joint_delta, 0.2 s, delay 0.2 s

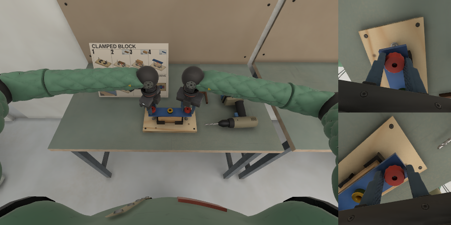R joints 58 41 -79 120 -116 92 101, 598 -92 883, -1 0 -100, -41 -91 0, 41. L joints 68 41 -91 120 -113 85 -35, 600 84 884, 0 0 -100, 90 -43 0, 32. Torso joints 765. Base. Head 0 54. Camera 136 0 1513, 58 0 -82, 0 -100 0

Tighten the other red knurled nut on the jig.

R517503481500509486335500 L482500520500493514657485 B500500500 E500500
